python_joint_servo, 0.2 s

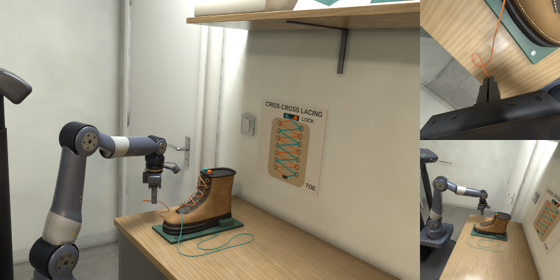R joints -19 20 77 3 79 44, 472 156 69, 5 7 -100, -42 -90 -8, 1. Torso joints 305. Base. Camera -205 -1167 642, 56 80 -21, 83 -56 6
arm.servo_j([-0.338, 0.344, 1.348, 0.047, 1.381, 0.768])
arm.gripper.move(0.001)
torso.move(0.305)
base.move(0.000, 0.000, 0.000)

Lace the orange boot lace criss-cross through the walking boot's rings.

arm.servo_j([-0.318, 0.391, 1.378, 0.020, 1.362, 0.691])
arm.gripper.move(0.000)
base.move(0.000, 0.000, 0.001)
